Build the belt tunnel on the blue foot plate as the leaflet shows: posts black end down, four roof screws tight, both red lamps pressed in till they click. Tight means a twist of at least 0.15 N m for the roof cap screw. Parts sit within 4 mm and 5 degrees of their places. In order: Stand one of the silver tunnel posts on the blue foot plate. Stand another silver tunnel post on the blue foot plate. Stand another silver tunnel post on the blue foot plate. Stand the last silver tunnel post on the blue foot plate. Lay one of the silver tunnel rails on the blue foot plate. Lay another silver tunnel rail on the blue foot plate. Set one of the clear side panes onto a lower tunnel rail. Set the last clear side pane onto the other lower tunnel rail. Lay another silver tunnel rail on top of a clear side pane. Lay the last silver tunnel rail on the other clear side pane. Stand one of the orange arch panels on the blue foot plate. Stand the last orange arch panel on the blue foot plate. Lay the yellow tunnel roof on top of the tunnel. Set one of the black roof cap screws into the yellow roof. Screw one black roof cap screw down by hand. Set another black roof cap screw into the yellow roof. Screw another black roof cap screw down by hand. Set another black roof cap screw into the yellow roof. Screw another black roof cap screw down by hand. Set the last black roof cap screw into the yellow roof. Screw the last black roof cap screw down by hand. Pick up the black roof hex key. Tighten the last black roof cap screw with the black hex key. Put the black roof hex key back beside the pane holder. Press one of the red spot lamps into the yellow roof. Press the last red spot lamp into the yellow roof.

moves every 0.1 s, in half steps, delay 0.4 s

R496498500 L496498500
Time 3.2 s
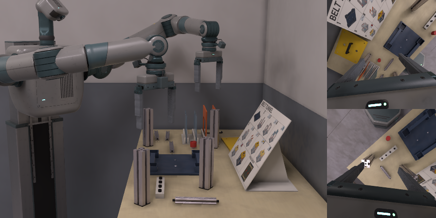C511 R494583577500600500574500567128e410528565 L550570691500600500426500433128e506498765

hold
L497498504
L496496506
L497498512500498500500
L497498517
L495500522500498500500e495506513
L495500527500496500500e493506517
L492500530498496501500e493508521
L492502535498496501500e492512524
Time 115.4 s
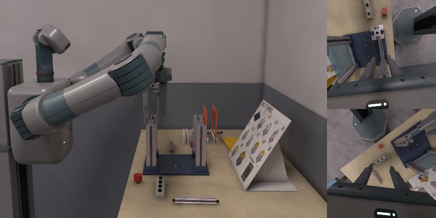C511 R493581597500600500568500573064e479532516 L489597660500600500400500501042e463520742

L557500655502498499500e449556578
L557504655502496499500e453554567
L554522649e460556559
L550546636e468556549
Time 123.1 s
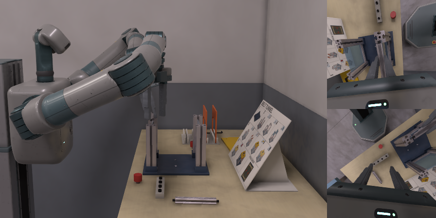C511 R493581598500600500568500573064e479532516 L489595656526597496403526500019e460516741

L497506499504500500500
L497508499
L497506499
L493506499
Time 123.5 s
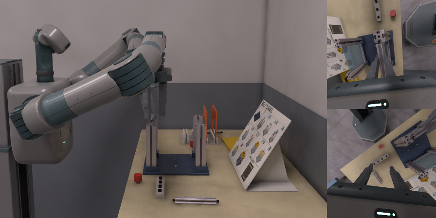C511 R493581598500600500568500573064e479532516 L489596656526597498403526501019e461516740

L493504499501500502500
L493504499500500509500
L496506500499500516500
L498506501500500522500
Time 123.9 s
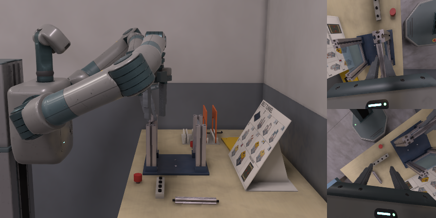C511 R493581598500600500568500573064e479532516 L489598656526597500403526501019e462516739

L500506500500500529500
L497504499501500535500e524522491
L497502499500500531500
L500502500501500520500
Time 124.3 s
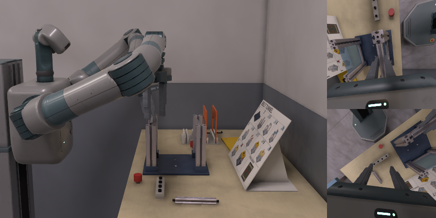C511 R493581598500600500568500573064e479532516 L488599656520598500402520501019e464518739

hold
L497500499
L496502500
hold
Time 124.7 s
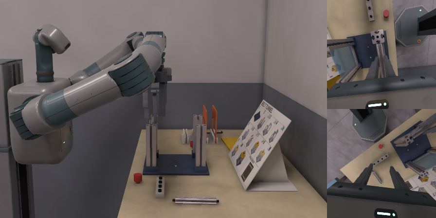C511 R493581598500600500568500573064e479532516 L488600656502600500400502501019e467521738

L498506501
L500506500
L500506500
hold
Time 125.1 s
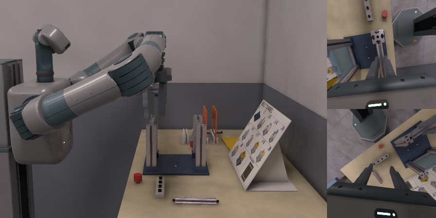C511 R493581598500600500568500573064e479532516 L488600656500600500400500501019e467521738

L497500499
hold
hold
R502506495500510500478 L497502499500500500523
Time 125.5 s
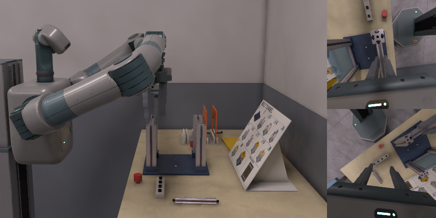C511 R493581598500600500568500573064e479532516 L488601656500600500400500501019e468522738

R507514488500522500500 L497500499
R519532475500546500500 L497488499
R531548463500568500500 L498470501
R541564451500592500500 L495448504
R548576443500610500500e485526454 L487434515
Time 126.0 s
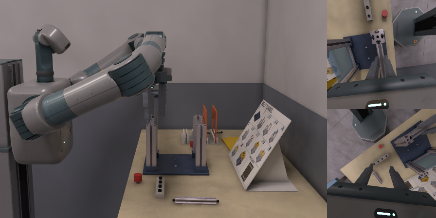C511 R493581597500600500569500572046e479532516 L488601656500600500400500501028e468522737

R553582439500620500500e482526453 L466432545
R554586436499624498500 L444438578e430492571
R554586436499624498500 L425450607e410508599
R554588436499624498500 L415458623e397522609
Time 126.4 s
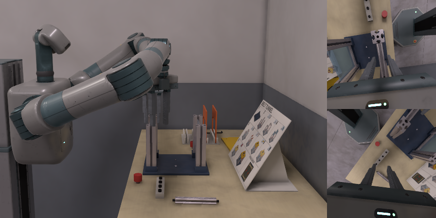C511 R499590591499600500592500538042e477537509 L488597657500600500400500501042e465519739

R555590436499624498500 L410466630e389538616
R555592436499624498500 L408470631e387552610
R555594436499624498500 L412476622e392558599
R554598436499622498500 L423480608e404560582
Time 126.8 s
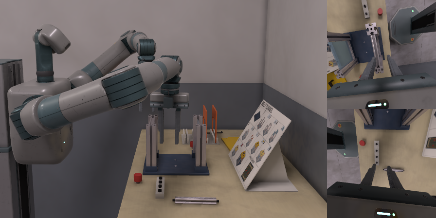C511 R508604581499600500595501469042e474541502 L479587669501600500400501501042e451519753

R551596440499614498500 L442486583
R544592448499598498500 L459490558
R533574462499572498500 L477494531
R519556475499544498500
